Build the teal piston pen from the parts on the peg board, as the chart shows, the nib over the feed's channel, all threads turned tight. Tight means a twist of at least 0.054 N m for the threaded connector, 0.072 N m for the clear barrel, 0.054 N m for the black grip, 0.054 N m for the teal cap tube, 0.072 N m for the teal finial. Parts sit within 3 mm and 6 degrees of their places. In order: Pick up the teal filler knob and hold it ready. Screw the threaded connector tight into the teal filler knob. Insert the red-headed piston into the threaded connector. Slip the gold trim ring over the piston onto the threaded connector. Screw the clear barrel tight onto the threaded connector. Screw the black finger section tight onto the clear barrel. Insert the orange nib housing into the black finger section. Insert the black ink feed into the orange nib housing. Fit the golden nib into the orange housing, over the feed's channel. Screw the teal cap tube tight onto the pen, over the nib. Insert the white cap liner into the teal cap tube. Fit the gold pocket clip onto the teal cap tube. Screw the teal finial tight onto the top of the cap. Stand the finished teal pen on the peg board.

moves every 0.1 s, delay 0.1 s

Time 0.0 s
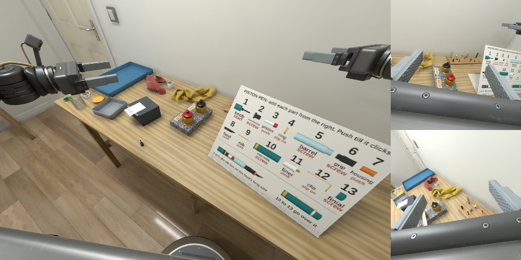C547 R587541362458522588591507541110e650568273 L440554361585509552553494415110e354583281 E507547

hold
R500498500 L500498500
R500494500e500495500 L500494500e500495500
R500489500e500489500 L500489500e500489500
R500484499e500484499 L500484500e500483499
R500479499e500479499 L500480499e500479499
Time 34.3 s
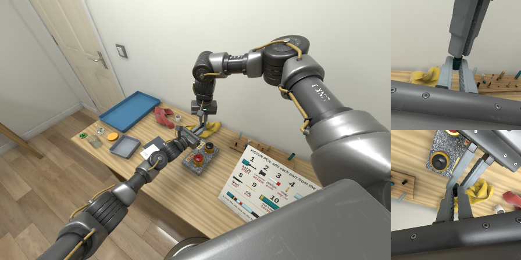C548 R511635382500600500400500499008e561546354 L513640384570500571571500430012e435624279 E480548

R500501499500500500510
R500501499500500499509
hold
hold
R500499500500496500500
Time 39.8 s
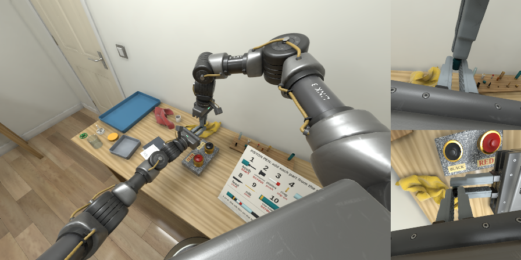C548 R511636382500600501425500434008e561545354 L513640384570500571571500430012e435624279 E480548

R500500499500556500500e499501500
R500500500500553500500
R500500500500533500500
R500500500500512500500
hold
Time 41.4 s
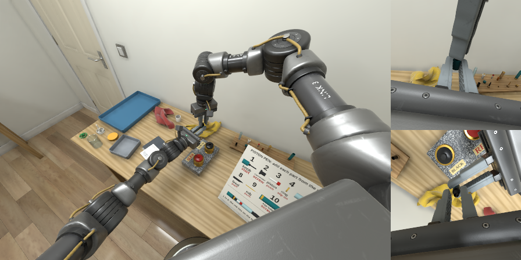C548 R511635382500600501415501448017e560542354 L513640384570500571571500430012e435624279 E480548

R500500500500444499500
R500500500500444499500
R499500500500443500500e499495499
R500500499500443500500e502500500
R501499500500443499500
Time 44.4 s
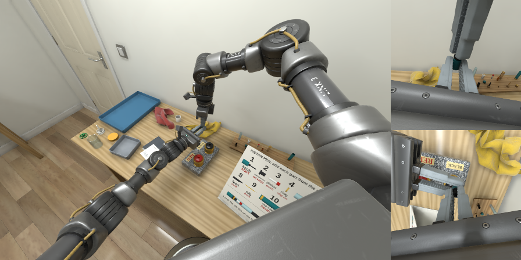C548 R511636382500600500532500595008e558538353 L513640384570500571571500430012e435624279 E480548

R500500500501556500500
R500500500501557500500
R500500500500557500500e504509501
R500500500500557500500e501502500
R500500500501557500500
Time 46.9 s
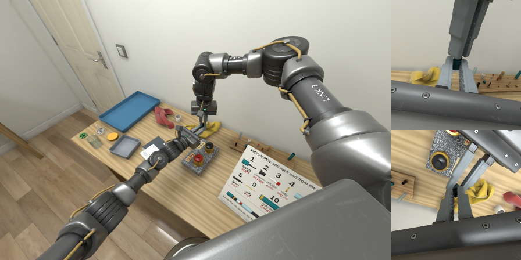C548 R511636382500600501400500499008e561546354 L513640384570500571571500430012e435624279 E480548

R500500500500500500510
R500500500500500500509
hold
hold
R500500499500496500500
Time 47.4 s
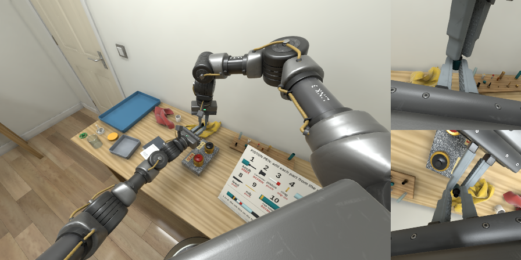C548 R511636382500600501400500499017e561546354 L513640384570500571571500430012e435624279 E480548

R500500499500477500500e498491499
R500499500500456500500
R499499500500446500500
R499499500500443499500
R500500499500443499500e494486498
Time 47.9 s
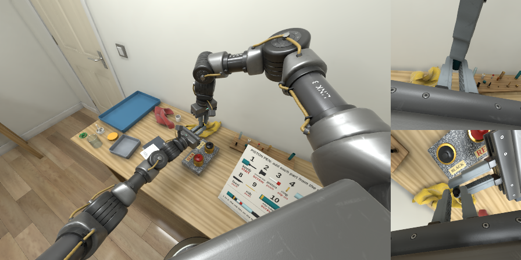C548 R511635382500600501421500439017e560542354 L513640384570500571571500430012e435624279 E480548

R500500500500443500500
R500500500500443500500
R500500500500443500500e498497500
R500500499500443499500e500499500
R500500500500443499500
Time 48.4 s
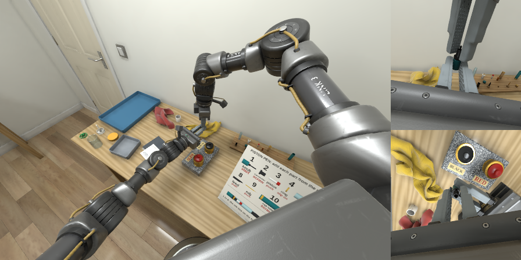C548 R511636382500600501523501403017e558538353 L513640384570500571571500430012e435624279 E480548

R500500500500443500500e501501500
R500499500500444500500
R500500500500444499500e500501500
R500499500500443499500
R500500500500444500500e501500500
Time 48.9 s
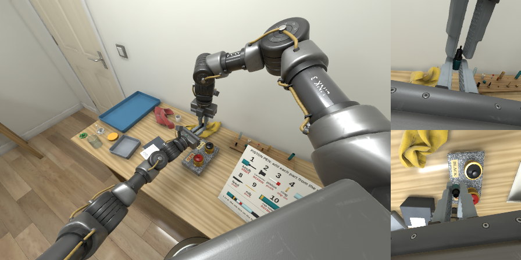C548 R511636382501600501596500472017e557537353 L513640384570500571571500430012e435624279 E480548

R500499499500443500500e502503501
R500500499500444500500
R500500500500443500500e500500500
R500500500500443499500e500502500
R500500500500443499500e500501500
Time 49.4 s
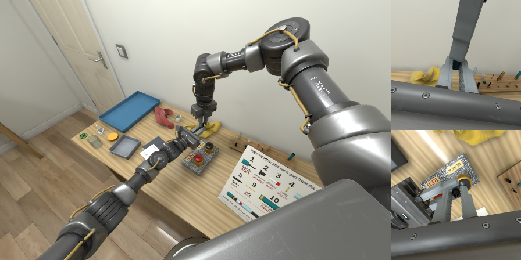C548 R511636382500600501579499561017e557537353 L513640384570500571571500430012e435623279 E480548

R499500500500443500500e499499500
R500499500499447500500e500499500
R501499499500466500500
R500500499500487500500
R500500500
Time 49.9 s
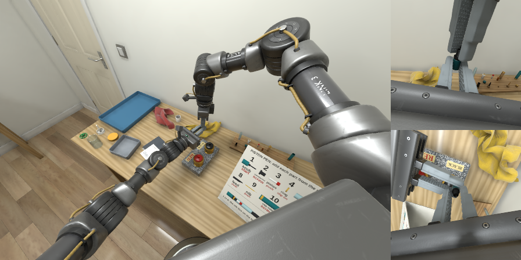C548 R511636382500600501509499600017e558537353 L513640384570500571571500430012e435624279 E480548

R500500500500501500483
R500500500
R500500500500500500500
hold
R500500500500504500500
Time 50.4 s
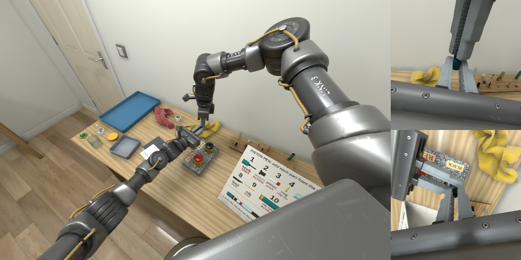C548 R511636382500600501509499600008e557537353 L513640384570500571571500430012e435624279 E480548

R500500500500523500500
R500500500500544500500
R500500500500555500500
R500500500500557500500
R500500500500556500500
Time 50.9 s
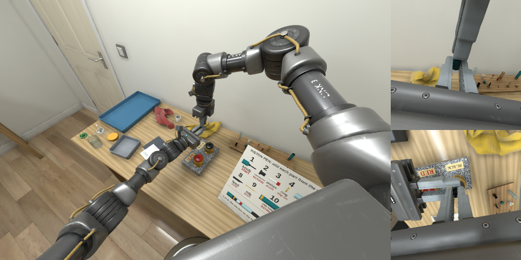C548 R511636382500600500574500567008e559542354 L513640384570500571571500430012e435624279 E480548

R500500500501557500500e503509501
R500500500501557500500e501502500
R500500500500556500500
R500500500500556500500e499500500
R500500500500556500500e499499500
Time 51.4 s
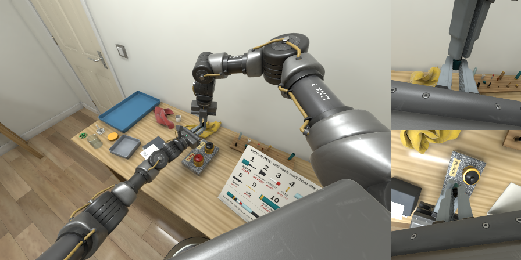C548 R511636382500600500595500469008e560545354 L513640384570500571571500430012e435623279 E480548

R500500500501557500500e499499500
R500500500501557500500e500501500
R501500500500557500500e499500500
R501500500500557500500e500498500
R500500500500557500500e500499500
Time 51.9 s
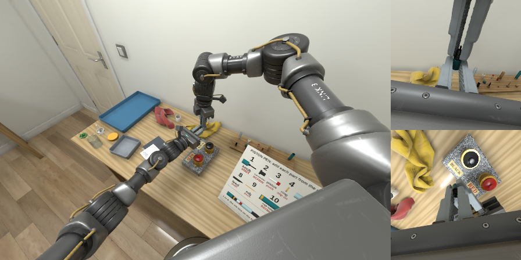C548 R511636382500600500530500405008e561545354 L513640384570500571571500430012e435624279 E480548

R500500500500556500500e500500500
R500500500500557500500e500501500
R500500500500557500500e500500500
R500500499500557500500e499500500
R500500500500557500500
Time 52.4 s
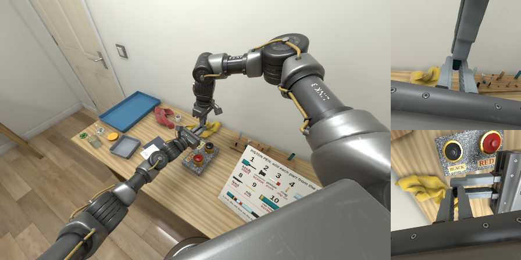C548 R511636382500600501433500426009e561545354 L513640384570500571571500430012e435624279 E480548

R500500500500556500500e499501500
R501500500500553500500
R500500500500534500500
R500500500500513500500
R500500500
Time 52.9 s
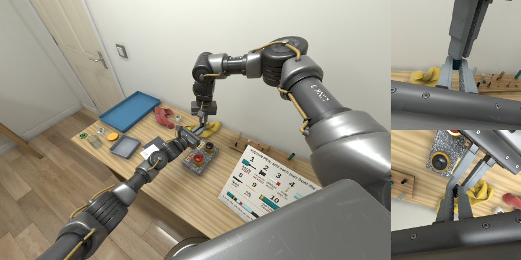C548 R511636382500600500400500499008e561546354 L513640384570500571571500430012e435623279 E480548

hold
R500500500501500500510
R500500500500500500509
R500500500500500500500
hold
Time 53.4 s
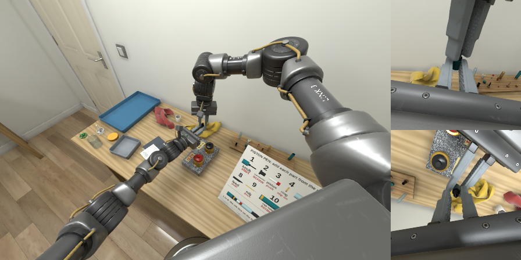C548 R511636382500600500400500499017e561546354 L513640384570500571571500430012e435624279 E480548

hold
hold
R502487500500500500505
R507476500e508481498
R524482500
R543498500
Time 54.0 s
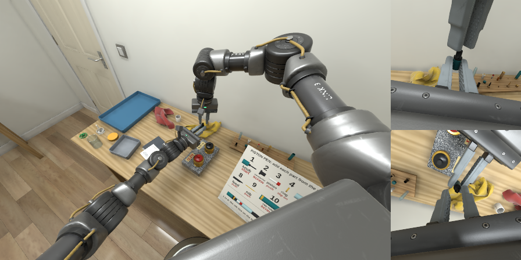C548 R513630382500600501400500499022e566542353 L513640384570500571571500430012e435624279 E480548

R555509502
R556512503
R554513502
R553514501e542505489
R551517500500501500500e538505488
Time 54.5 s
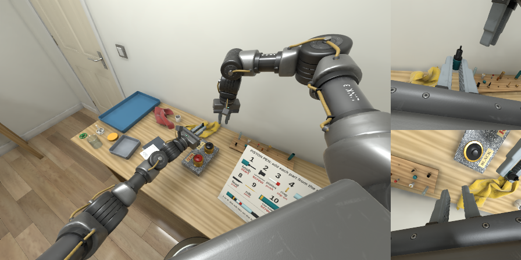C548 R541635383500600501400500499022e589545349 L513640383570500571571500430012e435624279 E480548

R550522500
R549526501
R549529502
R547529501
R546529500500501500500
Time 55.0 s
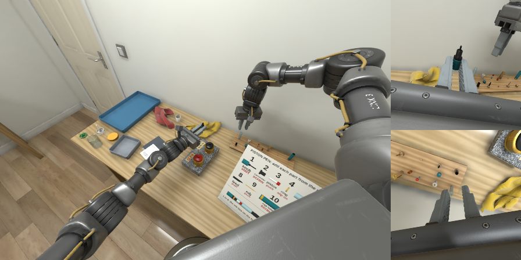C548 R565646384500600500400500500022e603550344 L513640384570500571571500430012e435624279 E480548

R545529500
R545530500e515513491
R542534500
R533535501500501500500
R521534500
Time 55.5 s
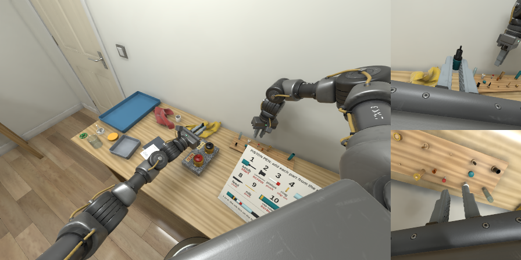C548 R589663384500600500400500501022e613559339 L513640384570500571571501430012e435624279 E480548

R508527500
R502516500
hold
hold
hold
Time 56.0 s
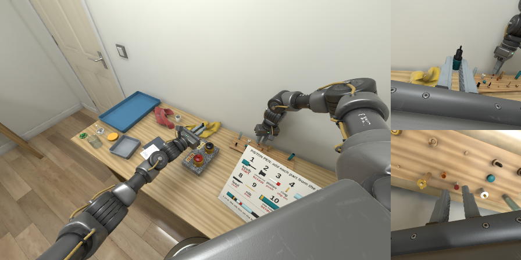C548 R596675384500600500400500502022e612566339 L513640384570500571571500430012e435624279 E480548

R499507500
R498514500
R498514499
R499509500
R500505499
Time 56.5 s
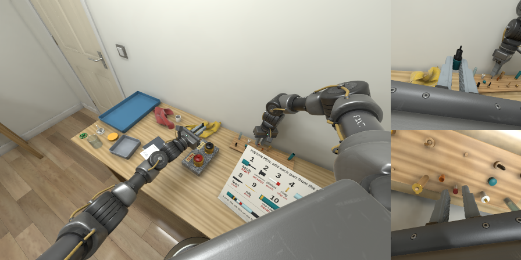C548 R595680384500600500400500502022e609570339 L513640384570500571571500430012e435624279 E480548

hold
hold
R500500500500500500478
hold
hold
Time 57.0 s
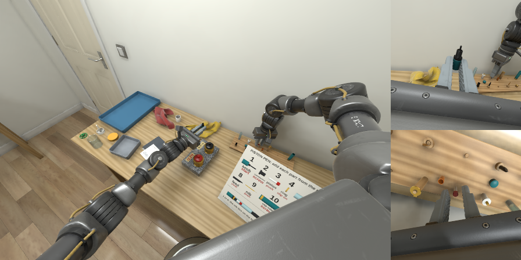C548 R595681384500600500400500502019e609570339 L513640384570500571571500430012e435624279 E480548

hold
hold
hold
R500486500
R499471500e509478498
R497456500
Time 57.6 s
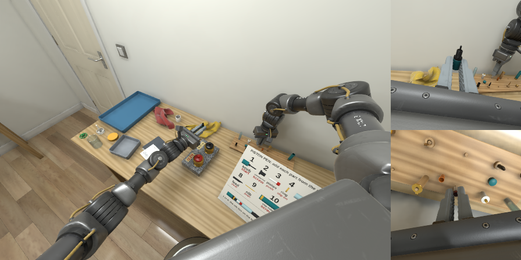C548 R595677384500600500400500502008e610569339 L513640383570500571571500430012e435624279 E480548

R492450499500498500500
R479453499500492500500
R465460499499487499500
R457464500499484499500
R454467500499483500500e480478512
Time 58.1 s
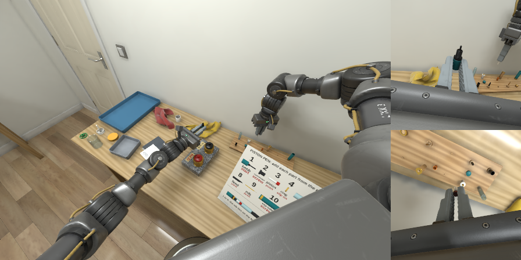C548 R582652384500600500401500485008e612553340 L513640384570500571571501430012e435624279 E480548

R453467499500483500500
R455468499500483500500
R455469499500483500500
R457472499499483500500
R456473499499485500500
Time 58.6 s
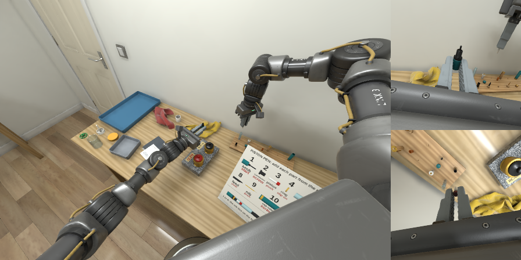C548 R558635383500600500411500455008e599543346 L513640384570500571571501430012e435624279 E480548

R453474499500487500500e467482510
R450479498500488500500e463484510
R448482498500486500500e461487509
R447485498500484500500e457489508
R446487498500483501500e456489506
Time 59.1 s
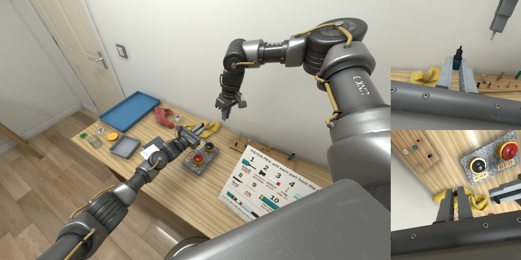C548 R531624383501600500426500433008e579535351 L513640384570500571571500430012e435624279 E480548

R448489499500484501500
R452492499500485500500
R468503498500488500500
R483512499500491500500
R496511500500495501500
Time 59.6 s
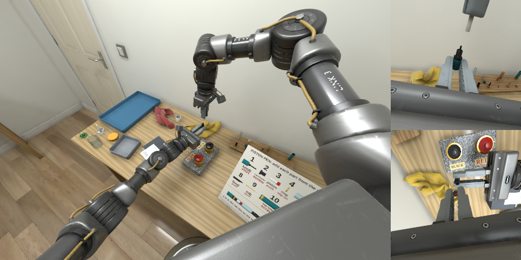C548 R511623382501600500444500417008e561534352 L513640384570500571571500430012e436624279 E480548

hold
hold
R500500499
hold
R499500500
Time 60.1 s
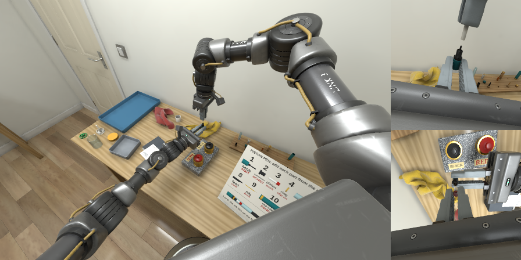C548 R511625382500600500445500416008e561535352 L513640384570500571571500430012e435624279 E480548

R500501500500498500500
R501504500499496500500
R501505500499494500500
R500504500499493500500
R499503500500493500500
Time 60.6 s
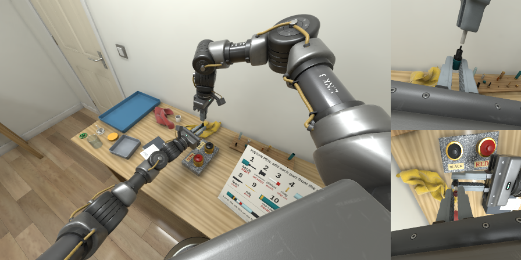C548 R511626382500600498452498412008e560535353 L513640384570500571571500430012e435624279 E480548

R499503500500493499500
R500502499500493499500
R500502499500493500500
R500501500500495501500
R501501500500497500500
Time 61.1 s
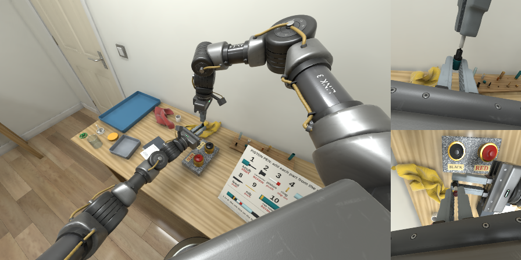C548 R511628382500600499463499407008e559536353 L513640384570500571571500430012e435624279 E480548

R501500500500499500500
hold
hold
R499504500
R499507500
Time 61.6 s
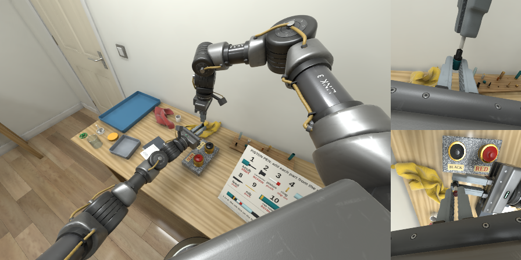C548 R511628382500600498464499407008e559536353 L513640384570500571571500430012e435624279 E480548

R500507500
R500504500
R500504500
R500506499
R500507499
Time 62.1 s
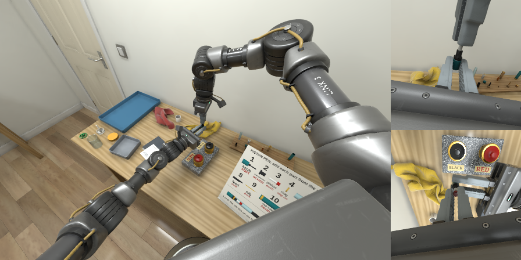C548 R511631382500600498464499407008e559538353 L513640384570501571571500430012e435624279 E480548

R500508499
hold
hold
hold
R501501499
R501498499
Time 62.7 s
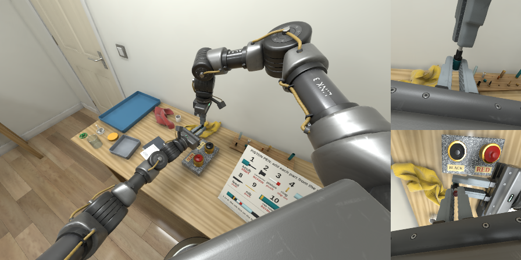C548 R511632382500600499464499407008e559539353 L512641384570502571571500430012e435624279 E480548

R500496499
R500496499
hold
hold
hold
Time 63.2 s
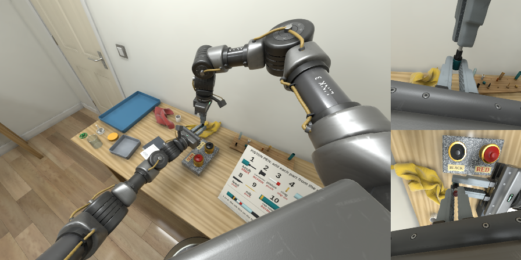C548 R511630382500600499464499407008e559538353 L513639384570500571571501430012e435624279 E480548

R500498500500500500510
R500498500500500500509
hold
R500500499
hold
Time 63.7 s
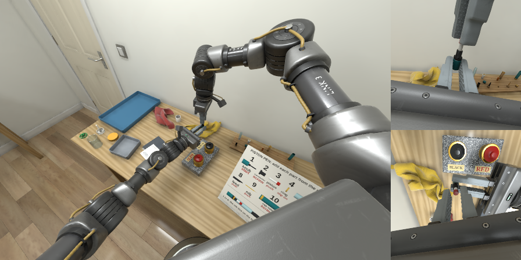C548 R511630382500600499464499407017e559537353 L513640384570500571571500430012e435624279 E480548

hold
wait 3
R507492500500498500509e506490498
R516485500500496500500
R532492500500493500500
R548504499500490500500
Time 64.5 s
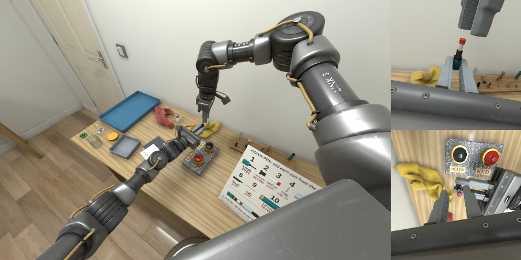C548 R518626382501600499470499405026e566533352 L513640384570500571571500430012e436624279 E480548

R555511500500488500500
R555512501500487500500
R553513501500488500500
R551513499500489500500e544511490
R552515497500489500500
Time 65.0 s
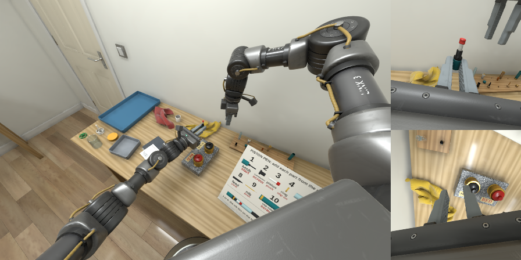C548 R547633382500600499491499400026e590537348 L513640384570500571571500430012e435624279 E480548

R551517495500489500500
R551520491500488500500e541516484
R549522486500488500500e540518482
R546523482500487500500e538519480
R544522479500487500500e539518477
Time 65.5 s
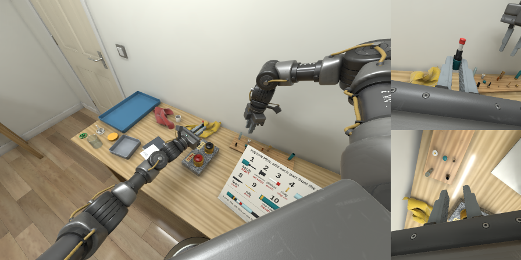C548 R573644376500600499514499401026e611545339 L513640384570500571571500430012e435624279 E480548

R544523477500487500500e537518475
R544523477501488500500e535516473
R544524477501488500500e533517472
R544524477500488500500e529514471
R543525477500488500500e526515472
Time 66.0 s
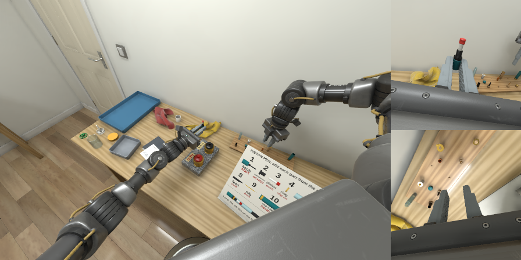C548 R597657364500600500536500407026e629555325 L513640384570500571571500430012e435624279 E480548

R541526478500488500500e523514472
R533532482500488500500
R522536489501488500500
R510534494501490500500
R503528498500493500500
